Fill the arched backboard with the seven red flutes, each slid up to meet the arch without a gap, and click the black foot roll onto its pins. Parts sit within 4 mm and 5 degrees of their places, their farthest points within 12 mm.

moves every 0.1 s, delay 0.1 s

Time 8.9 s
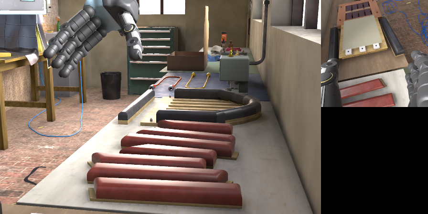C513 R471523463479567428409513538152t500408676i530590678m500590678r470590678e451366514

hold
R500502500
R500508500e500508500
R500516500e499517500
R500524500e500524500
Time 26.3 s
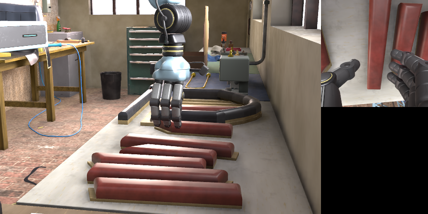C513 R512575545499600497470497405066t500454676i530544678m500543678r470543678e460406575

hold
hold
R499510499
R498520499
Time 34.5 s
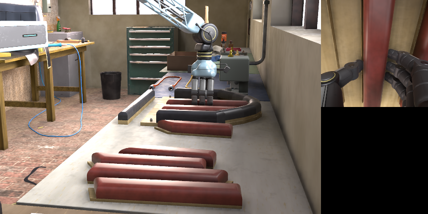C513 R547590666499600496483496402046t500465675i530534678m500534678r470534678e454466628

R499474500t500494500i500506500m500506500r500506500e494484504
R493466501500495500500t500490500i500510500m500510500r500510500
R484466503500490500500t500490500i500508500m500508500r500509500
R477470505500485500500t500494501i500504501m500504501r500504501
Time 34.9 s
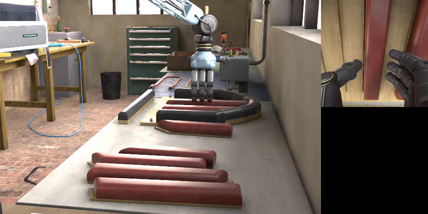C513 R545580666500600496488496401060t500458675i530542678m500542677r470542678e451460629

R471476505500481500500t500498501
R469483506501480501500i500499500m500499500r500499500
R469487505502480501500m500499500
R470493505504480501500
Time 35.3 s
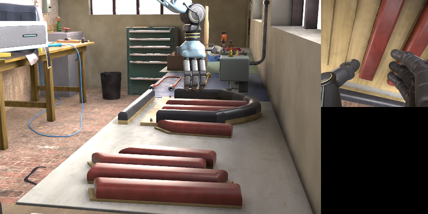C513 R534571669501600497513497401066t500454676i530544678m500544678r470544678e443444631

R470495505504480501500
R470497505505480502500
R471498505505480503500
R472500504505481503500
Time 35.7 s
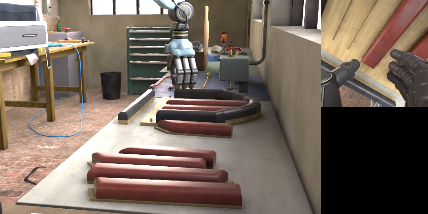C513 R522569671499600504541504409066t500454676i530543678m500543678r470543678e439432628

R472501505505481503500
R471501505505481504500
R472501505505480505500
R473502505505480505500
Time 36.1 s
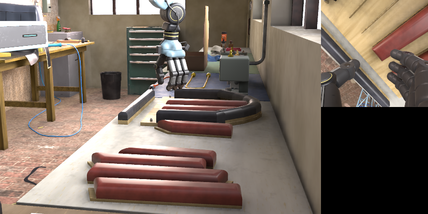C513 R510570673493599510564512424066t500454676i530543678m500543678r470543678e440424624

R472503505504481505500
R472502506504481505500e504497494
R471502506504481506500
R472503505503481506500
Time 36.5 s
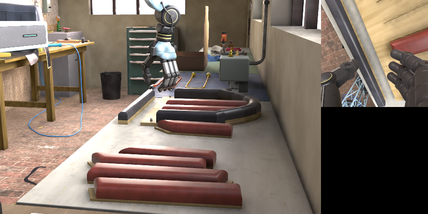C513 R498571676484598512582520446066t500454676i530543678m500543678r470543678e442422620

R473503505503481506500
R474502506502481506500
R475502506502482506500
R480502504501486505500
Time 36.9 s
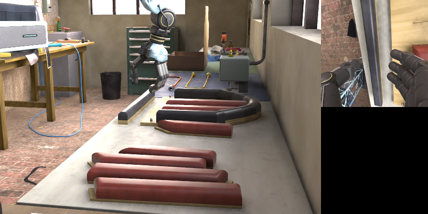C513 R487572678473596509591529471066t500454676i530543678m500543678r470543678e444422619

R486501502501490504500
R493500501
hold
hold
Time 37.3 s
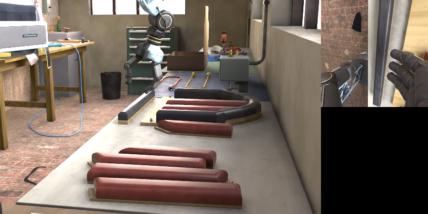C513 R482572679468594507593533482066t500454676i530543678m500543678r470543678e445424619

hold
R500510499t500502500i500498500m500498500r500498500
R500520500t500505500i500495500m500495500r500495500
R500528500t500505500m500495500
R501528501t500505500i500495500m500495500r500495500
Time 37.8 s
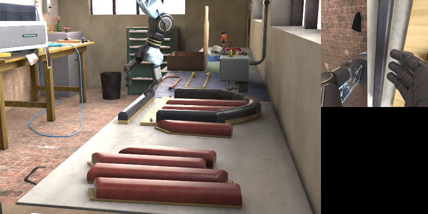C513 R482576679468594507593533482062t500456676i530541678m500542678r470542678e446427620

R500528499i500498500m500498500r500499500
R500524499t500513497i500493499m500493499r500494499
R500519499t500502500i500498500m500498500r500498500
R500513500t500508498i500495499m500495499r500495499
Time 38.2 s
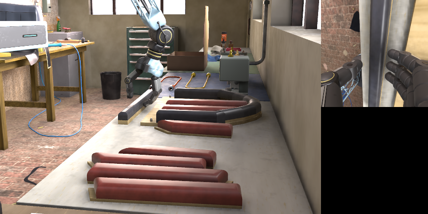C513 R482588679467594507593533482051t500462676i530537678m500537678r470537678e449435622

Rt500496501i500501500m500501500r500501500
Rr500501501
hold
R499500500
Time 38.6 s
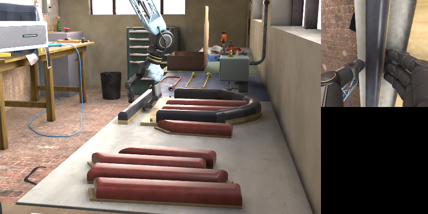C513 R482591679468594507593533482047t500464675i530534677m500534678r470535678e450438622

Rt500499500
R500500500
hold
R500500500
hold
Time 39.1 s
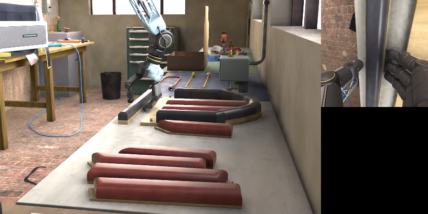C513 R482591679468594507593533482050t500462676i530535678m500535678r470536678e450438622

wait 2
Rt500501500i500499500m500499500r500498499
Rt500505500i500496500m500496500r500494499
Rt500508500i500492500m500492500r500491500
Rt500511500i500490500m500490500r500489500
Rt500511500i500489500m500489500r500490500
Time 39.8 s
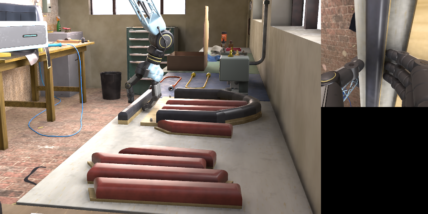C513 R482591679468594507593533482043t500466676i530531678m500531678r470531678e450438622

Rt500506498i500499499m500499499r500498499
Rt500518493i500495497m500494497r500493497
Rt500529487i500489495m500488495r500487495
R500498499i500487496m500486496r500486495
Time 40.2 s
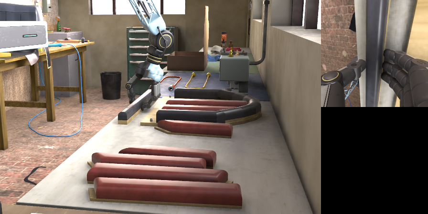C513 R482591679468594507593533482033t500471675i530528677m500528678r470528678e450438622

R499492493t500526489i500483495m500483495r500482494
R497487485t500524491m500482495e497483494
R493486469t500523491i500483495r500481494e499475487
R489490454r500482494e502472481
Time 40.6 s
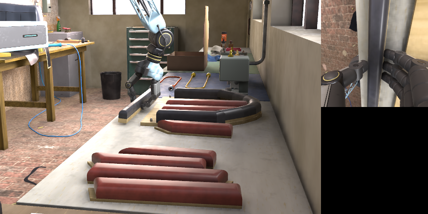C513 R482589677468594507593533482028t500476673i530527677m500527677r470527678e449434621

R489494444
R488497442
R487499442
R487499442
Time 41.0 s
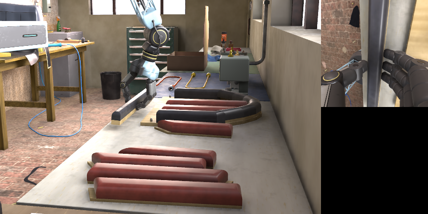C513 R477587656468595508593533482028t500475673i530526677m500526678r470526678e451423611

R488499441
R488500441
R488500441
R488500442
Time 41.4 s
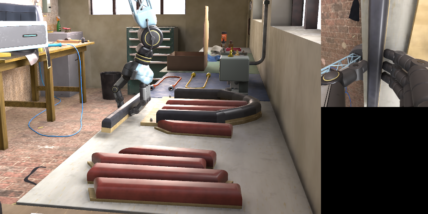C513 R472587632468595508593533482028t500475673i530526677m500526678r470526678e455415599

R487500442e509489472
R487499442e508490471
R488499442
R488500441
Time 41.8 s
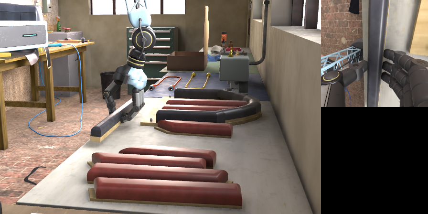C513 R467587609468595508593533482028t500475673i530526677m500526678r470526678e459410586

R488500441
R487499442
R487499442
R487499442
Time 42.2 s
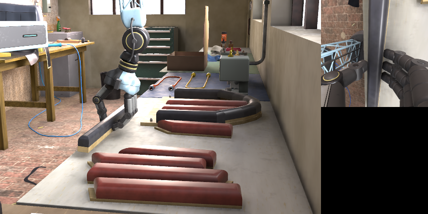C513 R462587585468595508593533482028t500475673i530526677m500526678r470526678e464408570

R488500444499499501500
R489500449t500523492m500483494
R492504462
R495509476
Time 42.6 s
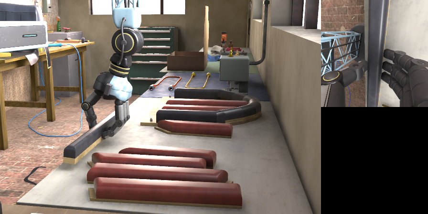C513 R457587562468594507593533482028t500475674i530526677m500526678r470526678e467406554

R498512489
R499512497
R500507500
hold
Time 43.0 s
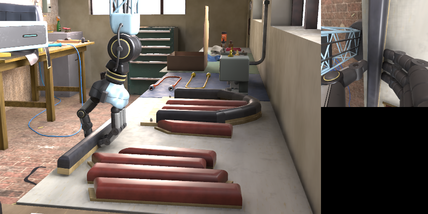C513 R456591555467594507593533482028t500475674i530526677m500526678r470526678e470410550

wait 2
Rt500519493i500489496m500488496r500488496
R500500500t500506498i500496499m500496499r500496499
Rt500499500i500501500m500501500r500501500
R500499500
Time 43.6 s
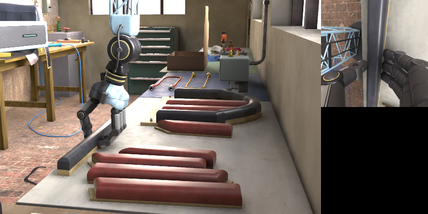C513 R456592555468594506593533482029t500473675i530526677m500526677r470526678e470411550

Rt500501500i500501500m500501500r500501500
R500497499t500501500i500501500
R500486499t500499499i500502500m500502500r500502500
R500474499t500494500i500507500m500507500r500507500
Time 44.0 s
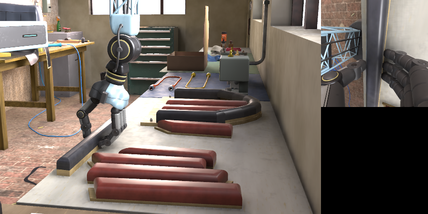C513 R456591555467594506593533482035t500470675i530528677m500528678r470528678e470410550

R502463499500499499500t500489500i500511500m500511500r500511500
R506460497500496500500t500487500i500512500m500512500r500512500
R516466493500490500500t500489500i500510500m500510500r500509500e475474511
R524476489500485500500
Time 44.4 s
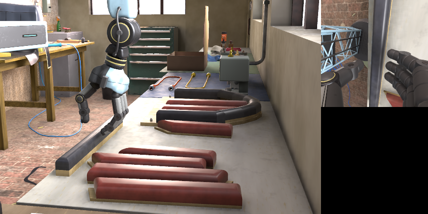C513 R457578554468595506593532484053t500462675i530538677m500538678r470538678e460398551

R530486486500481500500r500503500
R533492484500480498500
R533496483500480497500
R532498484500480495500
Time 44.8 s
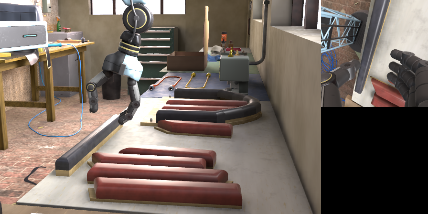C513 R468571549469595498595531508065t500455675i530544677m500544678r470543678e456394553

R531500484500480495500t500499501i500500501
R531501484501480494500
R532502483502480494500
R531503483502480494500
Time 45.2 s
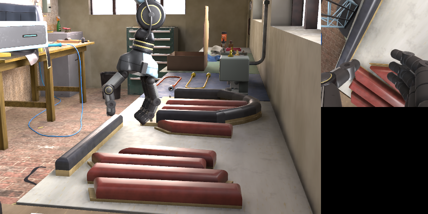C513 R481570542477597492591525534066t500454676i530544678m500544678r470543678e457395552

R531503484502480494500
R530503485503480494500
R531504484504481494500
R530504482504481495500
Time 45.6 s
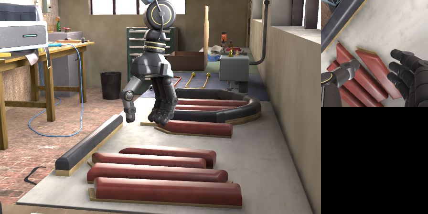C513 R495572536487599490578516560066t500454676i530544678m500544678r470543678e459396545

R531504483504481495500
R531503484505480496500
R531504483505480496500
R531504482505481496500
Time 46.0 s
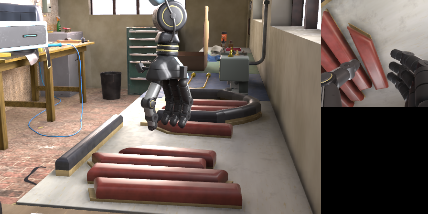C513 R508573529496600494560508580066t500454676i530544678m500544678r470543678e462399533

R530504483505481496500
R529503485506482497500
R522503487505486498500
R516502490503491498500
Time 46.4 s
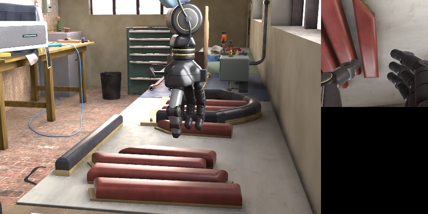C513 R520575523501600500536500593066t500454676i530544678m500544678r470544678e464404516

R508501497502495499500
hold
R500500500
hold
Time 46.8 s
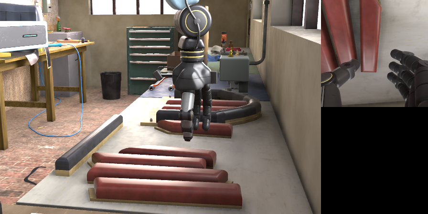C513 R525575520502600504527496596066t500454676i530544678m500544678r470544678e464407509

R499502499
R499512498
R498523498
R499527498
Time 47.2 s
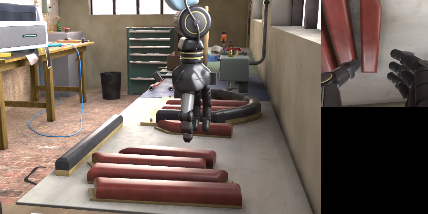C513 R524577520502600504527496596066t500454676i530544678m500544678r470544678e465408508

R500524499500500499500
R499517500
R499511501
R501507503
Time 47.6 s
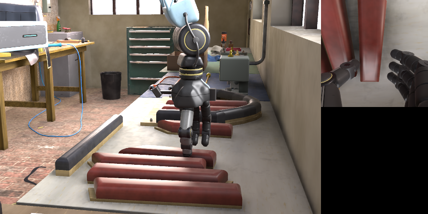C513 R524587519502600504527496596066t500454676i530544678m500544678r470544678e469415508

R502506504
R502507505
R501509504
R500510501
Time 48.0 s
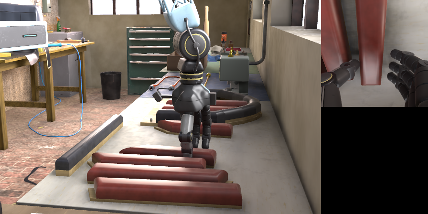C513 R525590521502600504527496596066t500454676i530544678m500544678r470544678e471417509

R499510499
R499507498
hold
hold
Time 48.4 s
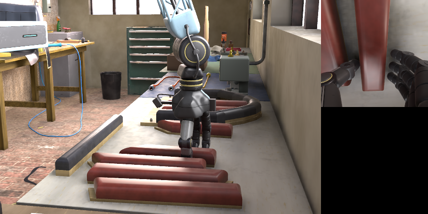C513 R524594521502600504527496596066t500454676i530544678m500544678r470544678e473420509

hold
Rt500504500i500496500m500497500r500497500
Rt500507500i500493500m500493500r500493500
Rt500510500i500490500m500490501r500490501
Rt500512499i500489499m500489500r500489500
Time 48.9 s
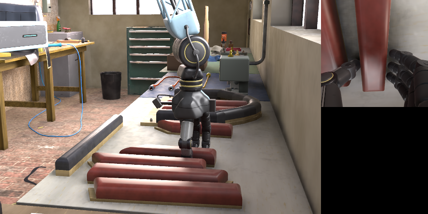C513 R524594521502600504527496596058t500458676i530539678m500540678r470539678e473420509

Rt500505499i500498499m500499500r500498499
Rt500517495i500495498m500495498r500493497
Rt500528491i500489497m500489497r500487496
Rt500530489i500487496m500486496r500484496
